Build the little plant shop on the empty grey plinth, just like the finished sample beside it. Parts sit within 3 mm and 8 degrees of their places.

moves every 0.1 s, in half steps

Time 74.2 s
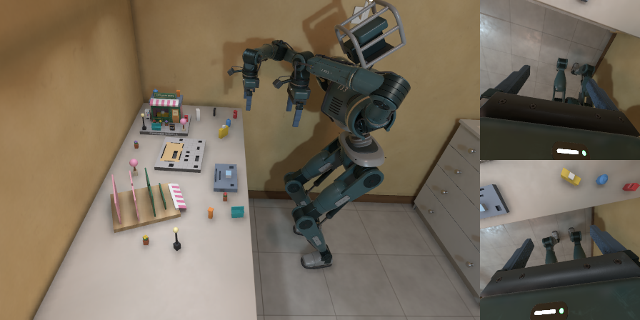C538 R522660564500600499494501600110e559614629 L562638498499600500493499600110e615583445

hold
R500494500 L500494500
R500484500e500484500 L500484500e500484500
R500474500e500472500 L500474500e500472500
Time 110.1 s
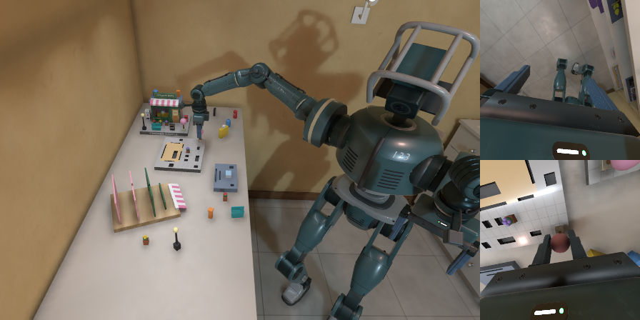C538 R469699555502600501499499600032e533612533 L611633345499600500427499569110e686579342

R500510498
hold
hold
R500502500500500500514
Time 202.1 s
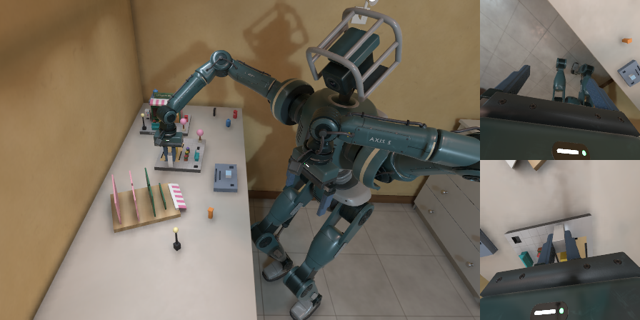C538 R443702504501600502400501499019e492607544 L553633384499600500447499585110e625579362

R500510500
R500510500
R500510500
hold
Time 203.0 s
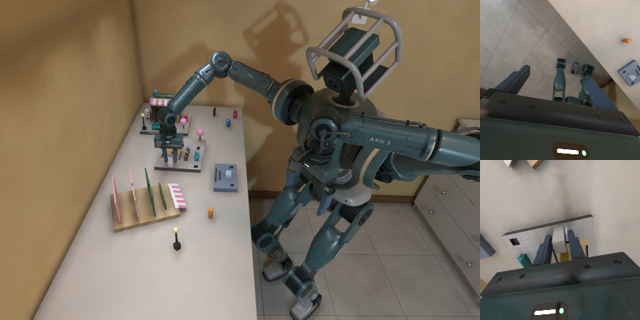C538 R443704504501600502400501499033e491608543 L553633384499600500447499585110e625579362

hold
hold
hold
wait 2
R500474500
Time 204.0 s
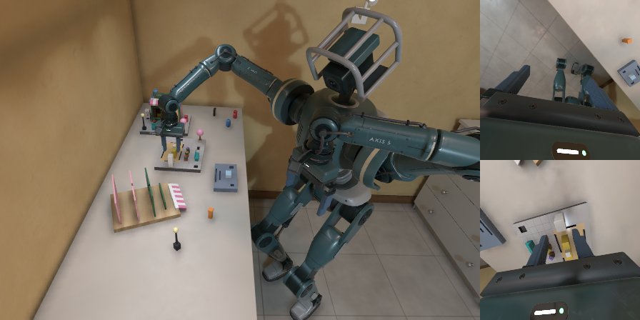C538 R445691509501600502400501506046e496602549 L553633384499600500447499585110e625579362

R526460582500530500500
R530474591500534500500e551498578
R529484593502536499500
R529490595502536499500
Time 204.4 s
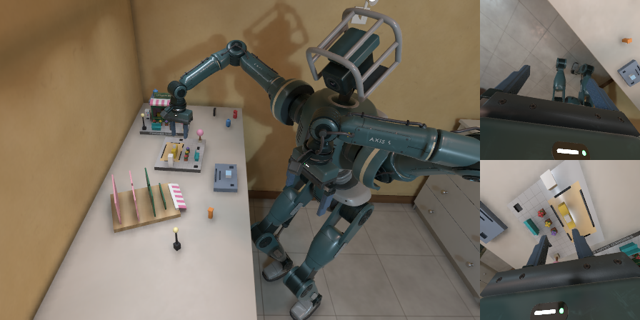C538 R451685529501600502405500532046e507602566 L553633384499600500447499585110e625579362

R529496595500536500500
R528500591500536500500e556524560
R528502591500536498500e550494539
R527502593502536499500
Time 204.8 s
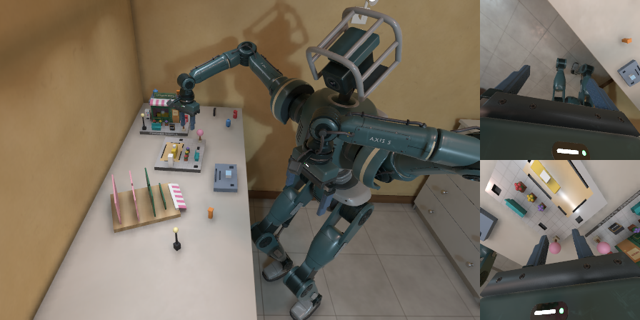C538 R457685549501600501417500556046e519606579 L553633384499600500447499585110e625579362

R528504597502536500500
R528506599502538500500
R528506599502538500500
R528506597502536500500
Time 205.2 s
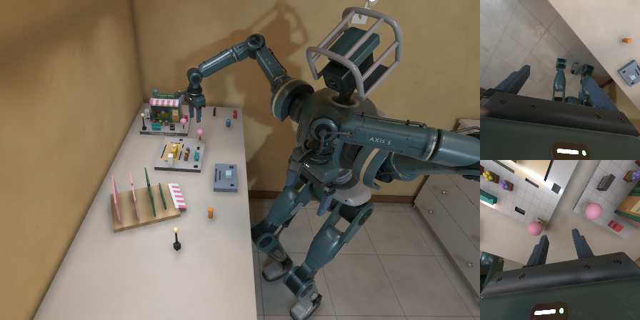C538 R463686570501600502436499577046e528598581 L553633384499600500447499585110e625579362

R528508597500536500500
R528510597500536500500
R526510597502536500500
R526510597502538499500
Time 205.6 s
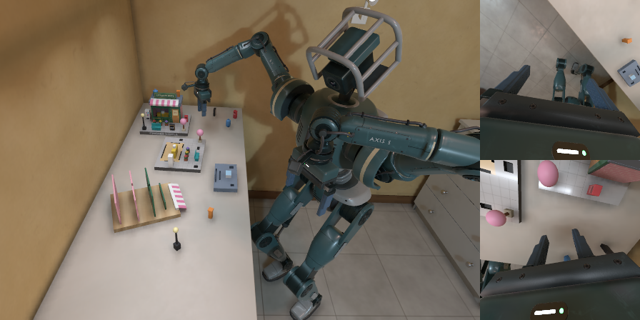C538 R469688591501600502459499591046e534596583 L553633384499600500447499585110e625579362

R527512595500538498500
R529514595500536500500
R529516595502536500500
R528520597502536500500
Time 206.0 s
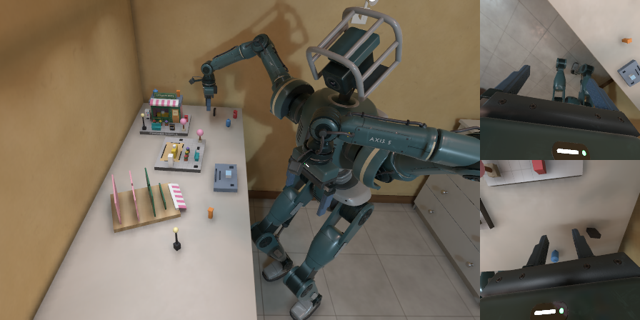C538 R476690611501600502486499599046e536599585 L553633384499600500447499585110e625579362

R527524595502536500500
R524530588502532500500
R521534575502528500500
R514534553500520500500
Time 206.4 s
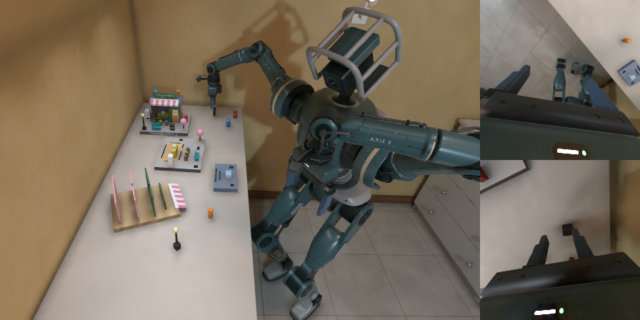C538 R481697629501600502509498600046e534607588 L553633384499600500447499585110e625579362

R509530531500512500500
R503520513
hold
hold
hold
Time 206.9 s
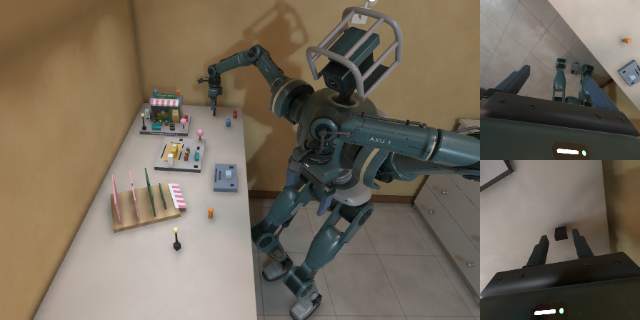C538 R482700631501600502512498599046e532611588 L553633384499600500447499585110e625579362

R504510501500502500500
R508520502
R504530501498502500500
R500534500
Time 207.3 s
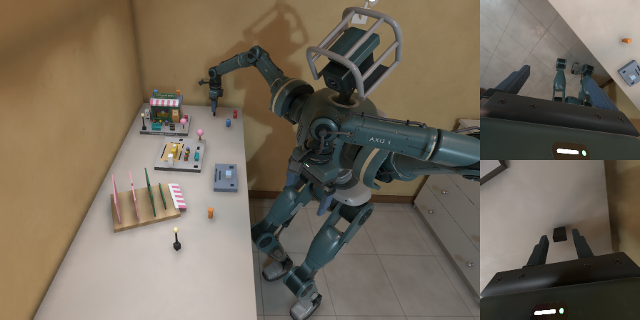C538 R483704632501600501513499599046e532613588 L553633384499600500447499585110e625579362

R500528500
R500518500
R500508500
hold
